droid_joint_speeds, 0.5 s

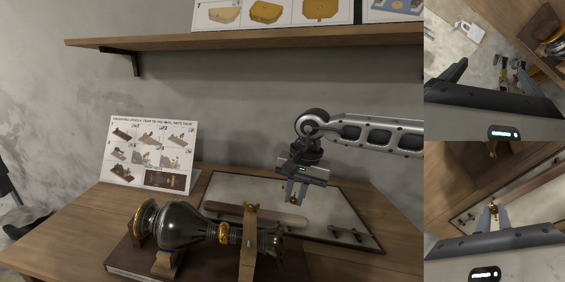R joints 110 60 -107 102 -81 88 -97, 442 -300 145, 1 0 -100, 68 73 1, 17. L joints 148 57 -123 102 -59 102 -141, 380 299 308, 0 0 -100, 0 -100 0, 110. Torso joints 393. Base. Camera 131 -18 463, 90 -17 -39, -19 -98 0

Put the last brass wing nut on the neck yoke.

[0.24, -0.31, 0.19, 0.50, 0.33, 0.09, 0.36, 1.00, 0.00, 0.00, 0.00, 0.00, 0.00, 0.00, 0.00, 0.00, 0.001, 0.000, 0.000, 0.000]
